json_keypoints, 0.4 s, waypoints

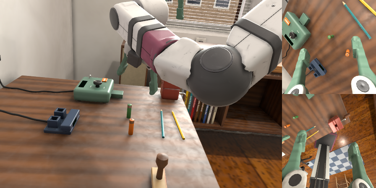R 525 60 1071, 0 0 -100, 0 -100 0, 100. L 439 287 900, 35 -27 -90, -92 -29 -28, 100. Camera 26 713 1111, 62 -68 -39, -70 -70 10
{"right": {"points": [524.3, 59.4, 1191.3, 524.7, 119.5, 1071.4, 524.5, -0.5, 1071.3]}, "left": {"points": [396.8, 318.8, 1007.2, 384.0, 269.6, 883.0, 494.1, 304.0, 916.1]}}

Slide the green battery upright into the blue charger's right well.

{"right": {"points": [524.1, 59.3, 1191.4, 524.4, 119.5, 1071.5, 524.3, -0.5, 1071.3]}, "left": {"points": [416.2, 308.3, 960.9, 431.5, 230.0, 853.1, 507.0, 322.6, 863.2]}}
